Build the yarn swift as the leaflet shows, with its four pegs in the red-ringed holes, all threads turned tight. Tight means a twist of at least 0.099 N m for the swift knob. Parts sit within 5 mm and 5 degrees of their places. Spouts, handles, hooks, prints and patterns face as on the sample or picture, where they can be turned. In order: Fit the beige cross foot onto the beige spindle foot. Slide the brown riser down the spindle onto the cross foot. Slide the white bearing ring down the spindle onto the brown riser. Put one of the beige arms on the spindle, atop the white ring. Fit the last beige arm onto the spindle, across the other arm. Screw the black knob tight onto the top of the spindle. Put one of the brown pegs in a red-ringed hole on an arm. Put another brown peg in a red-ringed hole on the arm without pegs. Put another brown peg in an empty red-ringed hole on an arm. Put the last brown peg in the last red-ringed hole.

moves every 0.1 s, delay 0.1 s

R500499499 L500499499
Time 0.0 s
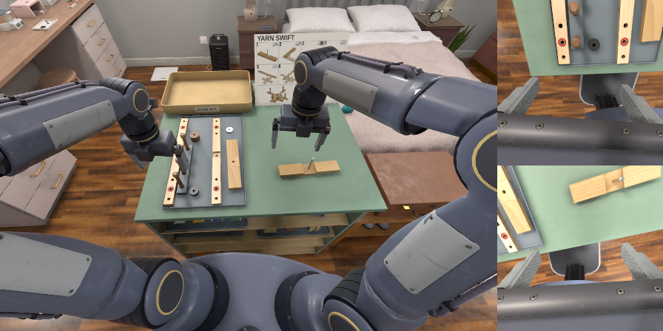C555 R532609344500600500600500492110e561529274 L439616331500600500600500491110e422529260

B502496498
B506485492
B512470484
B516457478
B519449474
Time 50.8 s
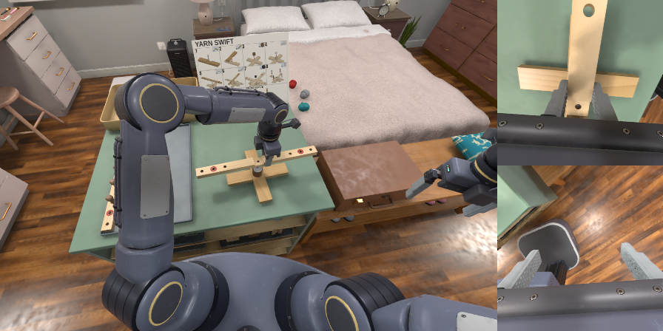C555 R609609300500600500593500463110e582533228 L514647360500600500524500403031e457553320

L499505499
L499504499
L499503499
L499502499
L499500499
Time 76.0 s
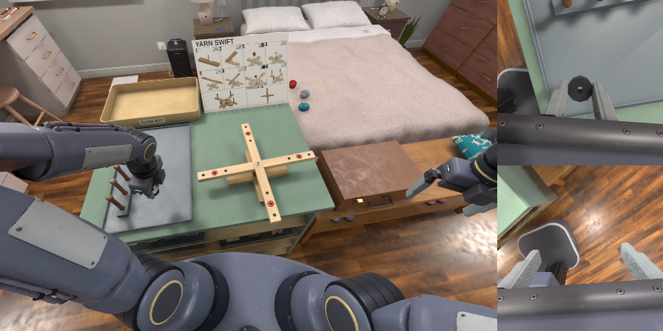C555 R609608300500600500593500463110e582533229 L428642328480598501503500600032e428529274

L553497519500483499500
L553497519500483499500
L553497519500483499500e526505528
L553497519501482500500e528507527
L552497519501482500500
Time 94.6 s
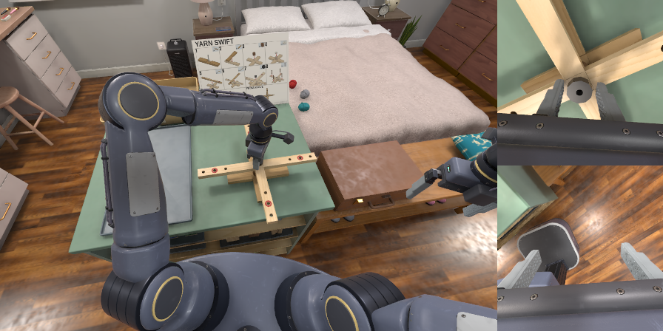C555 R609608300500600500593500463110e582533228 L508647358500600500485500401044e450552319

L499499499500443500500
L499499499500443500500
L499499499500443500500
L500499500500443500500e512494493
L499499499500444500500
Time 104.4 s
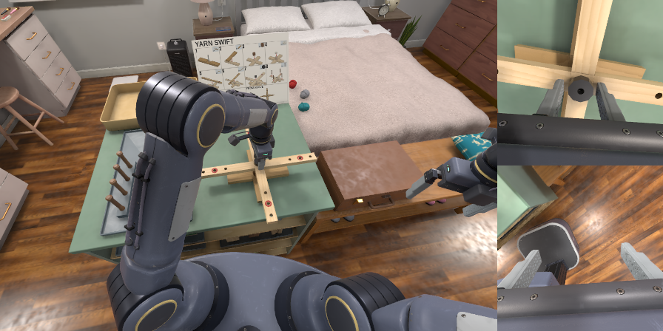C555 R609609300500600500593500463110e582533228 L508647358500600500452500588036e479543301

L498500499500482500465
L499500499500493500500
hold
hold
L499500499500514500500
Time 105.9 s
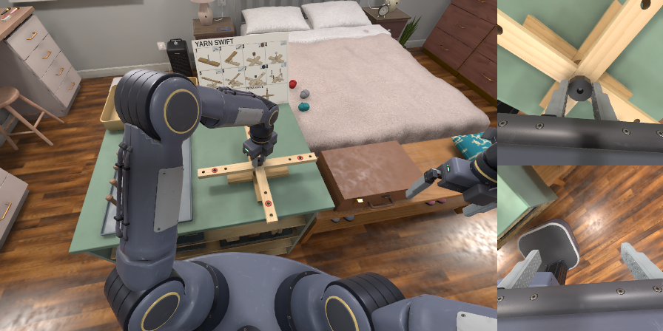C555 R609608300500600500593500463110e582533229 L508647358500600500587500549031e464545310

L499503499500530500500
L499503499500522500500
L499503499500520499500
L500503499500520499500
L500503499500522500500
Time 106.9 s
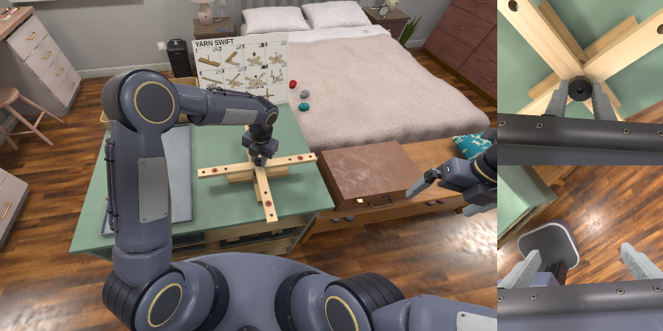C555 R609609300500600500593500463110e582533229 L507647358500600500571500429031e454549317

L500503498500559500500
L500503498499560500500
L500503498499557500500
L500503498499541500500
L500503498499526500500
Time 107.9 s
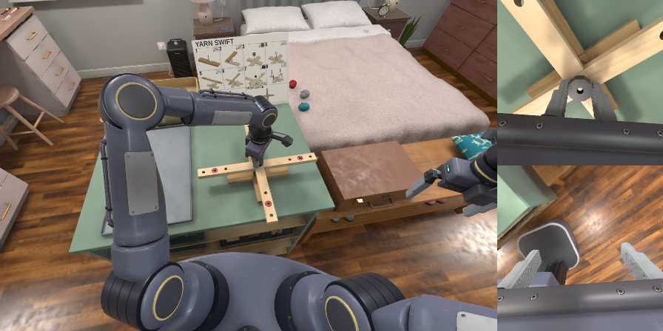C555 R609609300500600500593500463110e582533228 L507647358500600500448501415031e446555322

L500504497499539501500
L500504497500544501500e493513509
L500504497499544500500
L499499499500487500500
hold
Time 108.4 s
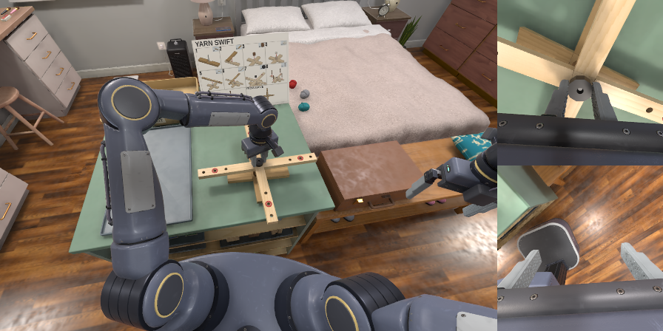C555 R609608300500600500593500463110e582533228 L508647358501600500414501449031e444558324

L499499500
hold
hold
L499501500500504500500
L499502499499508500500
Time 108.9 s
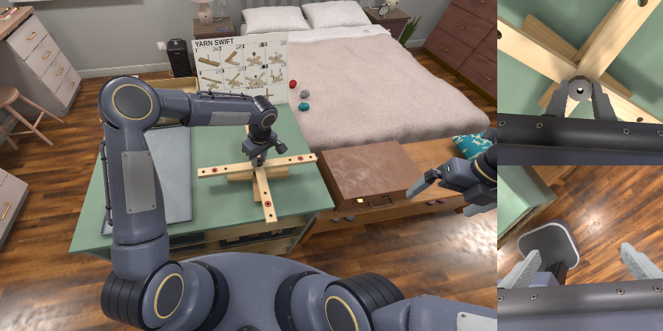C555 R609608300500600500593500463110e582533228 L507647358501600500419501441031e444558324

L499502499500512501500
L499502499500514501500
L499502499500513500500
L499502499500512501500
hold
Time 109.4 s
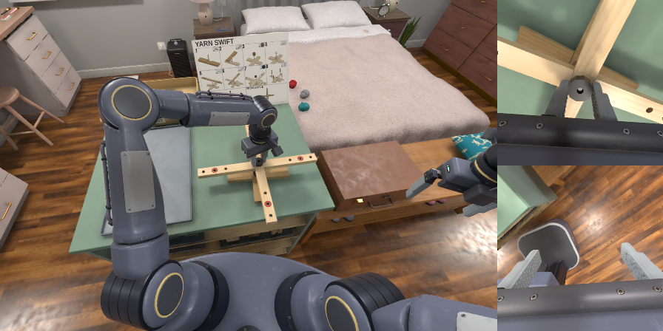C555 R609608300500600500593500463110e582533228 L508647358500600500409501459031e443559324

hold
L499502499500502501500
hold
hold
L499499499500500500500
hold
hold
hold
L500499499500500500520
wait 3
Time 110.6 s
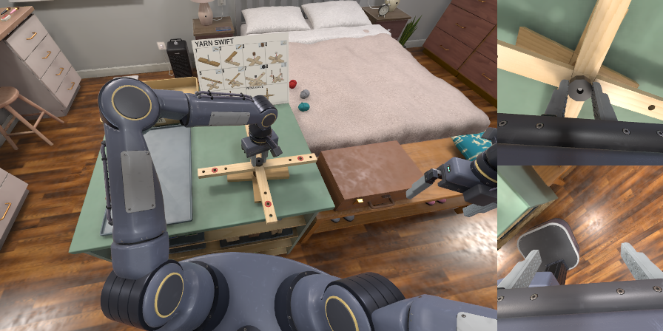C555 R609608300500600500593500463110e582533228 L508647358501600500409501458036e443559324

hold
hold
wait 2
L498495499500502500500
L497488498
L490476496500498500500
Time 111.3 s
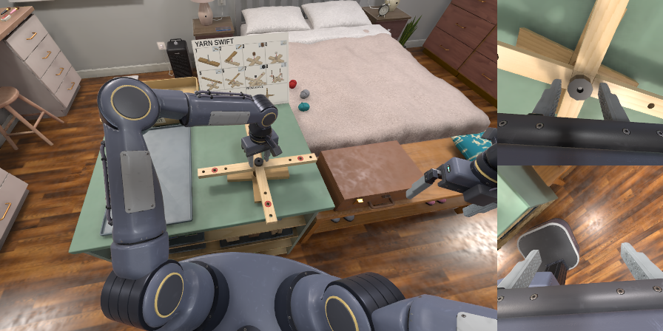C555 R609608300500600500593500463110e582533228 L507645358500600500408500460051e443558323

L480469493500494500500
L465477489500490500500
L452489485500487500488
L446497482500485500500
L446499482500484500500
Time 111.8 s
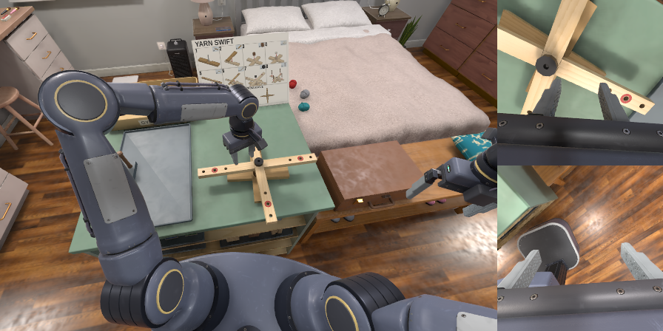C555 R609608300500600500593500463110e582533228 L489636352500600501417501444045e429547311

L446500482499484500500
L446500482499485500500
L447500482500485501500
L446500482500484501500
L447500483500484500500
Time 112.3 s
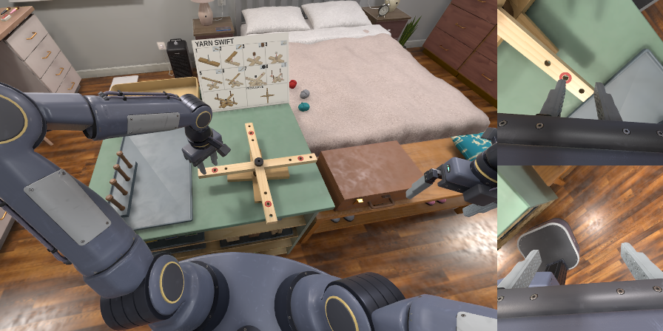C555 R609608300500600500593500463110e582533228 L460636343500600500437500422039e417539291

L447500483499485500500
L446500482499485500500
L446500482500485500500
L447500482500485501500
L448500482500485501500
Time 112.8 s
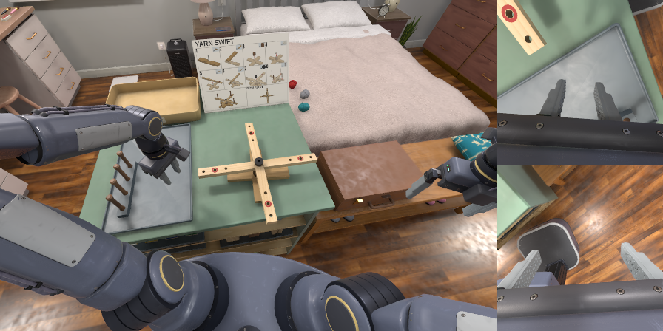C555 R609608300500600500593500463110e582532229 L433637335500600500461500408039e415533273

L446500482500484500500
L447500483500484500500
L447500483500484501500
L447500482500485501500
L450500483500486500500
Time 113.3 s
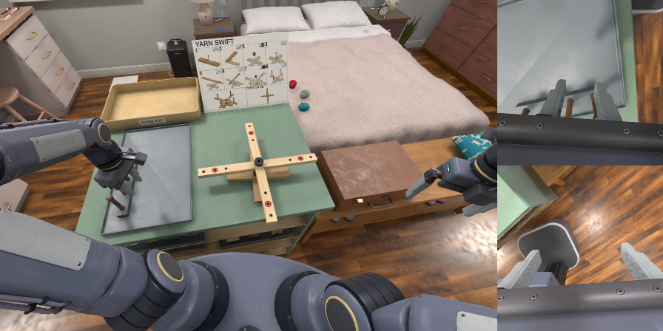C555 R609608300500600500593500463110e582533229 L405637326500600500488500401039e417531264

L456500485500487500500
L469501489500491501500
L481500493500495501500
L490499497500497500500
hold
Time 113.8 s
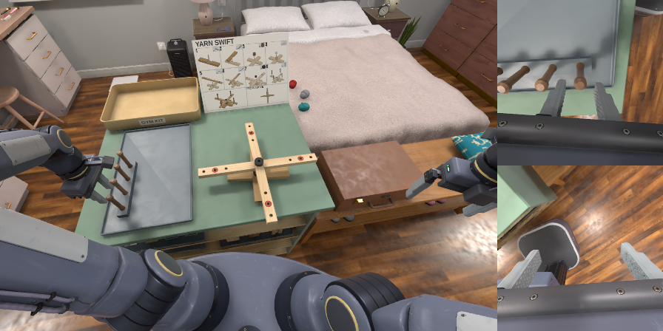C555 R609608300500600500593500463110e582533229 L390637321500600500503500400039e416531264

hold
hold
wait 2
L501500500
hold
L501500499
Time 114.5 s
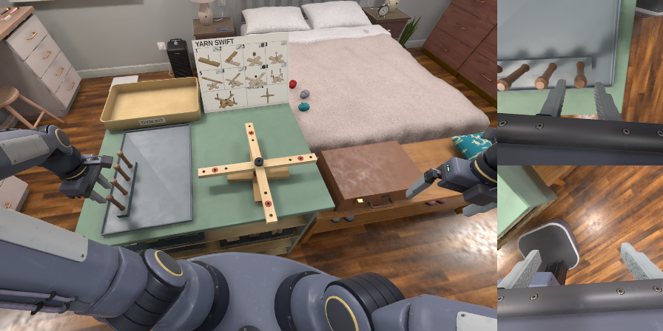C555 R609608300500600500593500463110e582533229 L390637321500600500504500400039e416531264

hold
hold
L500505499
L499512499
L499521499
L499526499
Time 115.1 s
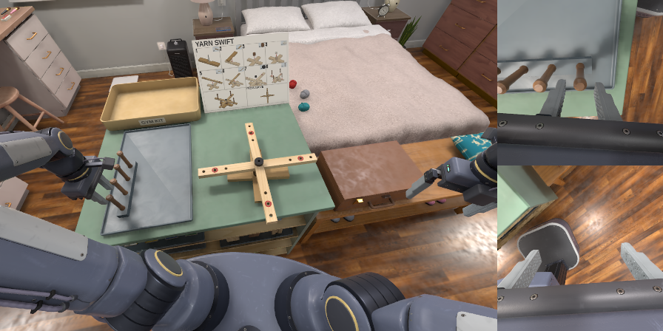C555 R609608300500600500593500463110e582533229 L390641321500600500504500400039e414533266

L500523499
L500516499
L500508500
L500502500500500501500
hold
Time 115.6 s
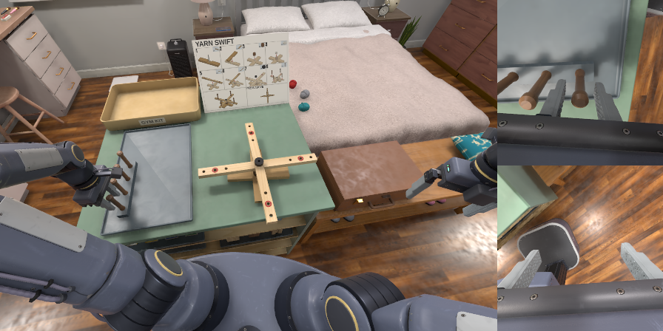C555 R609608300500600500593500463110e582533229 L390650321500600500504500400039e411535270

L500499499500500500462
hold
hold
hold
hold
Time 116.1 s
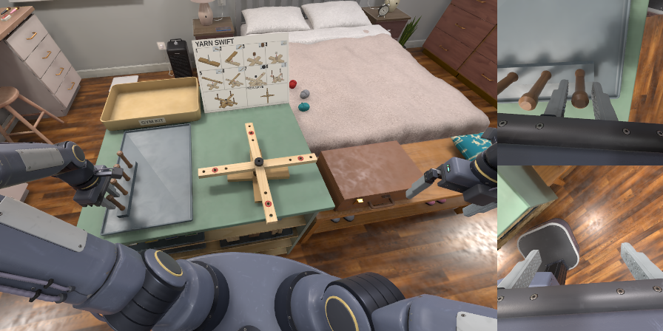C555 R609608300500600500593500463110e582533229 L390650321500600500504500400019e411535270

hold
hold
hold
L500492499
L502484500
L510473502
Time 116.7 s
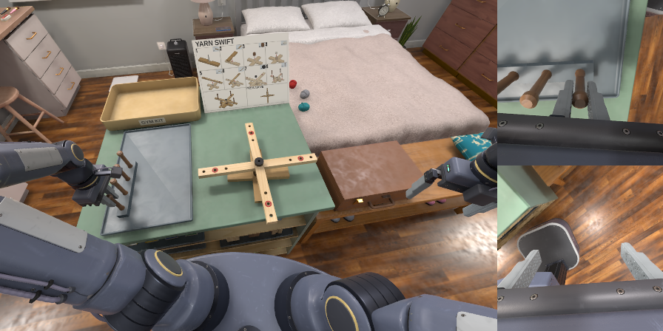C555 R609608300500600500593500463110e582533229 L390647321500600500504500400018e412534268

L521469505
L536474509
L548485513
L553490515
L554491515
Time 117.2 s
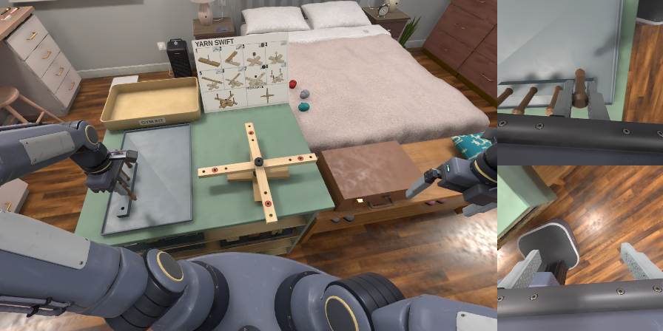C555 R609608300500600500593500463110e582533229 L410636326500600500504500400018e418531264

L555491514
L554492514
L554492514e494505517
L555491515
L554491515
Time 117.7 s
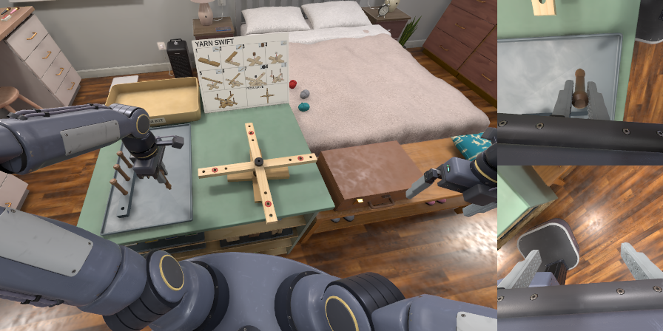C555 R609608300500600500593500463110e582533229 L438631334500600500504500400018e416532271

L555491515
L555491515
L554491514
L555491515
L555491515
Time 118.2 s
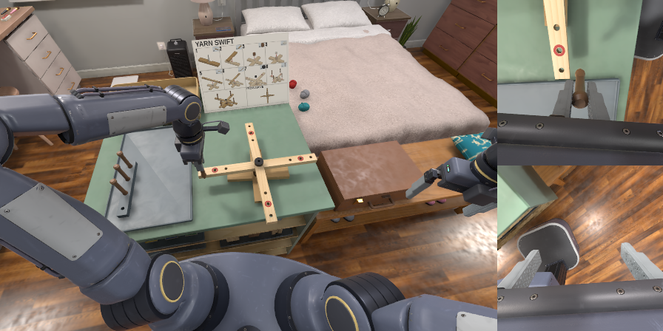C555 R609608300500600500593500463110e582533229 L467627342500600500504500400018e419537289

L554491514
L554490514
L553491514
L554491514
L554491514
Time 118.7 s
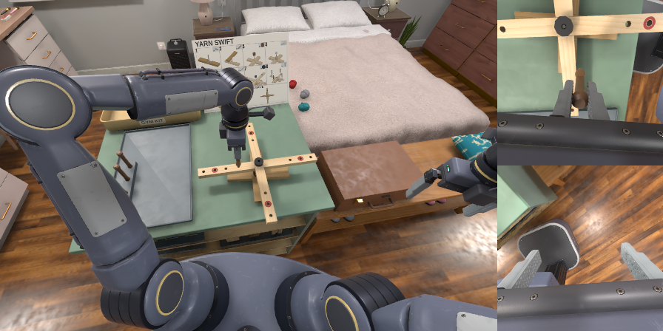C555 R609608300500600500593500463110e582533228 L496622350500600500504500400018e434543307

L554491515e540517527
L554491515e543518525
L555490514e547519521
L552490514
L552492514
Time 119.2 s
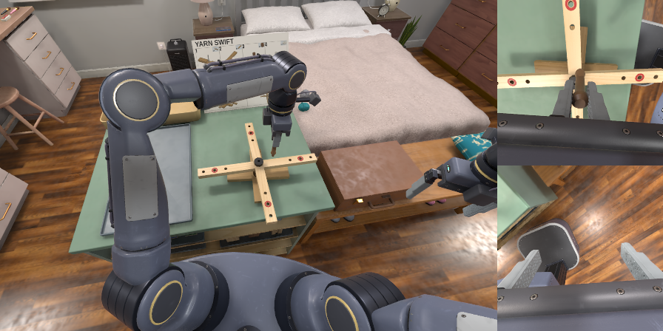C555 R609608300500600500593500463110e582533228 L525617358500600499504499400018e458552318

L554495515
L550502514
L537518510
L521533506
L507532503
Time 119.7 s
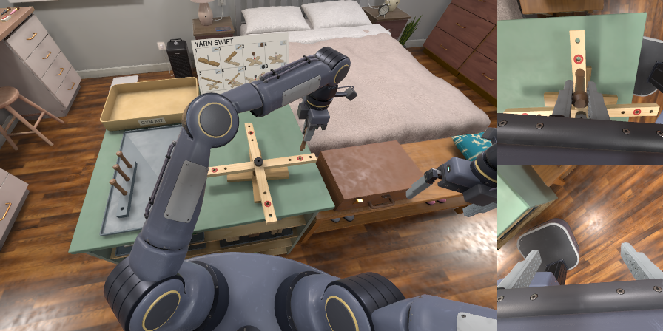C555 R609608300500600500593500462110e582533228 L546623364500600500504500400018e481565322

L501521501
L499509499
hold
hold
hold
hold
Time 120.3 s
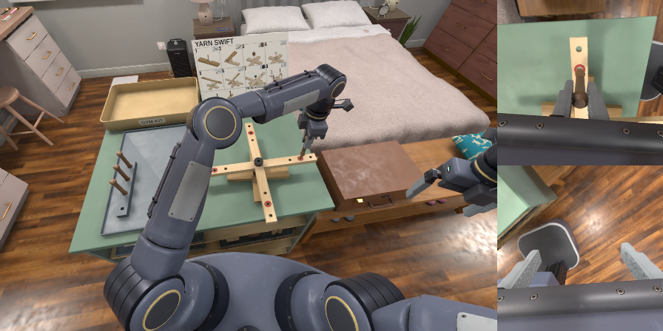C555 R609608300500600500593500463110e582533228 L547629365500600500504500400018e481567323

hold
L498499499
hold
L498498499
hold
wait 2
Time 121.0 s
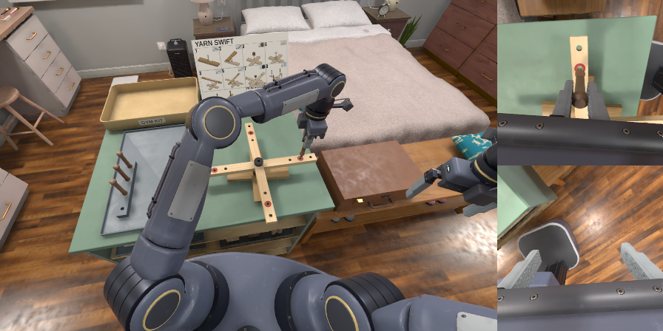C555 R609608300500600500593500463110e582533228 L547629365500600500504500400018e480566323

L499503499
L498507499
L498507499
L499505499
L500504499500500501500
L500505500500500502500
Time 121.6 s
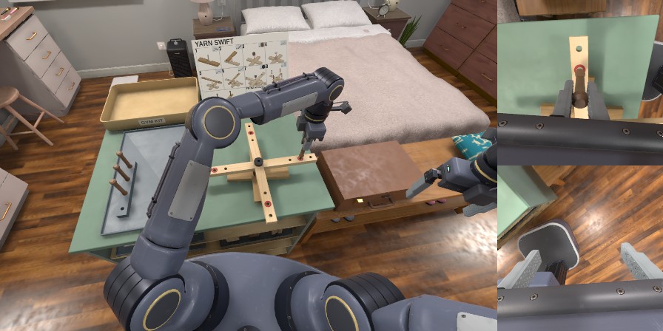C555 R609608300500600500593500463110e582533228 L547632365500600500504500400018e481567323

L501506500500500503500
L502507500499500505500
L502507499499500505500
L501508499500500504500
L499507499500500502500
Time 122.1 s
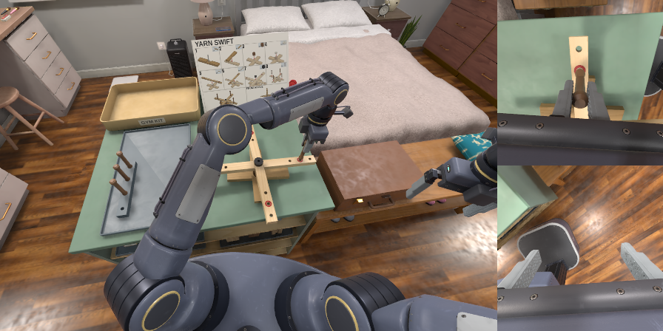C555 R609608300500600500593500463110e582533228 L548636365493600499504499400018e487572323

L499506499
L499505499
hold
hold
hold
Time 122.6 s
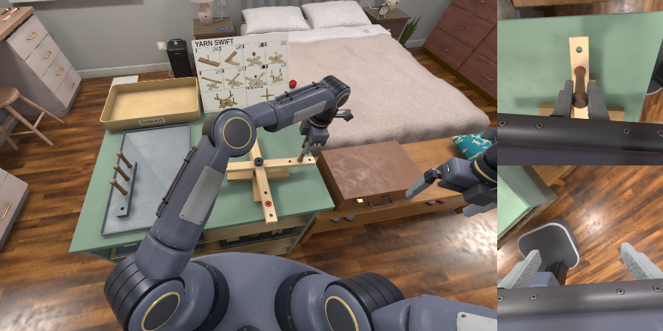C555 R609608300500600500593500463110e582533228 L548638365492600499504499400018e488573323

L498503499
L498505499
L498507499
L498508499
L498509499
L498510499
